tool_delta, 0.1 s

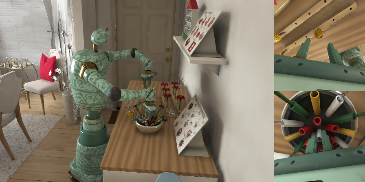R 108 785 1500, 0 100 0, -39 0 92, 15. L 106 662 1898, 1 100 0, -72 1 -69, 48. Base. Camera 1691, 1 35 94, 100 -2 0

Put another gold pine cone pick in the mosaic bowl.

R501501502500500501485 L500499510500500500500 B500500500
